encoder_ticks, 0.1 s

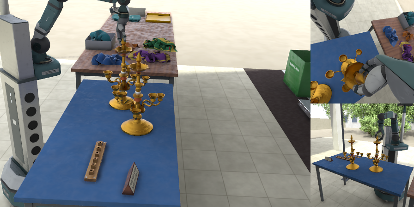R joints 47 20 77 82 -119, 380 -404 404, -19 -57 -80, 26 75 -60, 38, tips 15 20 124, 21 73 125, 4 73 125. Torso joints 582. Base. Camera -850 -1948 931, 63 65 -42, 73 -68 4
2588,2280,2930,2979,697,38,15,20,124,21,73,125,4,73,125,582,0,0,2048

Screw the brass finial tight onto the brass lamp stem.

2596,2251,2970,2971,382,38,15,21,124,21,74,125,4,73,125,582,0,0,2048
